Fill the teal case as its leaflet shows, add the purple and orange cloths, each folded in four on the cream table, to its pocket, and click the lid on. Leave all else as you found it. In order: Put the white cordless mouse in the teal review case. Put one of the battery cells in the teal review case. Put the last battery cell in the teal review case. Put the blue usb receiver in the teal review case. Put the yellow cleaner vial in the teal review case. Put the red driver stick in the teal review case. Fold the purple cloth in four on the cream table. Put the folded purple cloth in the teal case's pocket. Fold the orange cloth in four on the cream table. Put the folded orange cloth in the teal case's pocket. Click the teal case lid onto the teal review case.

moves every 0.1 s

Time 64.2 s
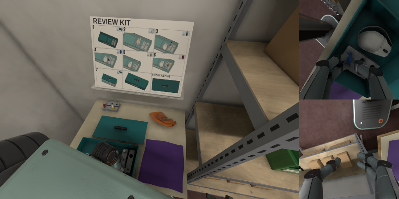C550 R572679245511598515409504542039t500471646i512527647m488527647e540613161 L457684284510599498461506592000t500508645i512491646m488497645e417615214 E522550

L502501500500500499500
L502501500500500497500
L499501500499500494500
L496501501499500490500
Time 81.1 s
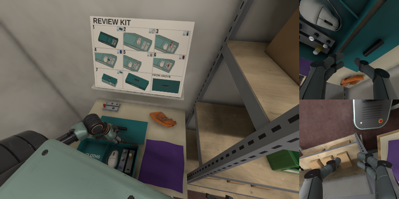C550 R573679244511598515409504542039t500471646i512527647m488527647e541613161 L450671324527594519452496588023t500521646i512480647m488480647e381603256 E522550

L471502543505468497500
L472502543505468497500
L471502544504468497500
L472502544504468497500
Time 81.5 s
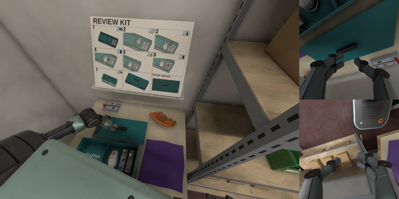C550 R572679244511598515409504542039t500471646i512527647m488527647e541613161 L438672343519592535418495557023t500521646i512480647m488480647e377597264 E522550

L472502543504468498500
L472502543505468498500
L472502543505468497500
L472502543504469497500
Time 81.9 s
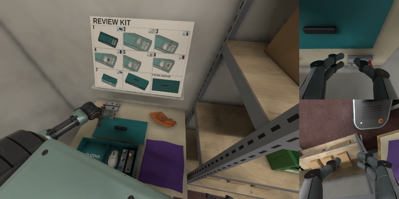C550 R572679244511598515409504542039t500471646i512527647m488527647e541613161 L426674362504589546401497515023t500521646i512480647m488480647e382603268 E522550

L473503543503471498500
L473504543502476498500
L474506542501481499500
L474507540499488499500
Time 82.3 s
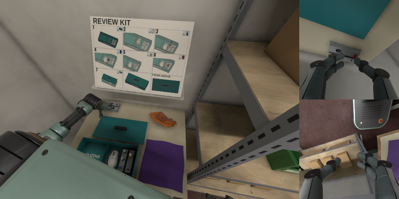C550 R572679244511598515409504542039t500471646i512527647m488527647e541613161 L415675378493588547401500485023t500521646i512480647m488480647e392611277 E522550

L477508537498494499500
L480507531497497499500
L485506522497499500500
L491502512
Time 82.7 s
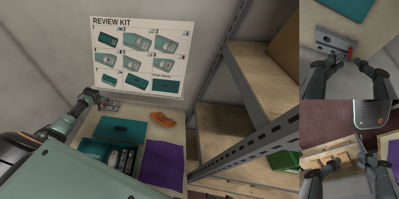C550 R572679244511598515409504542039t500471646i512527647m488527647e541613161 L406679391491590542402500479023t500521646i512480647m488480647e400612288 E522550

hold
hold
hold
hold
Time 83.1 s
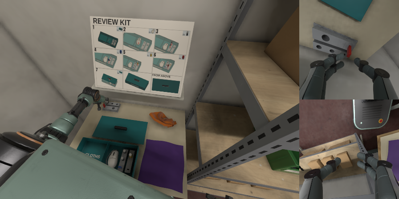C550 R572679244511598515409504542039t500471646i512527647m488527647e541613161 L406679392491590543402500479023t500521646i512480647m488480647e401612290 E522550

L501499499
L501499498
hold
hold
hold
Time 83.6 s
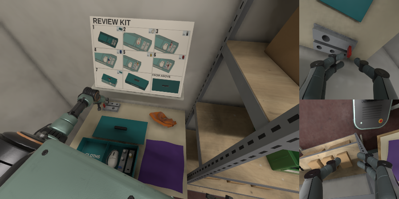C550 R572679244511598515409504542039t500471646i512527647m488527647e541613161 L406679392491590543402500479023t500521646i512480647m488480647e401612289 E522550

L501505499t500497499i500503499m500502499
L501511499t500494498i500505498m500504498
L502513499t500498499i500502499m500501499
L501510499t500501501i500499501m500500501
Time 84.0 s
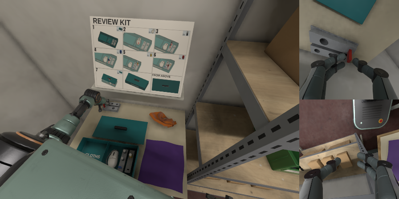C550 R572679244511598515409504542039t500471646i512527647m488527647e541613161 L406684392491590542402500479017t500517644i512483646m488483645e403613289 E522550

L501506499i500498501
hold
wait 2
Lt500494500i500505500m500505500
hold
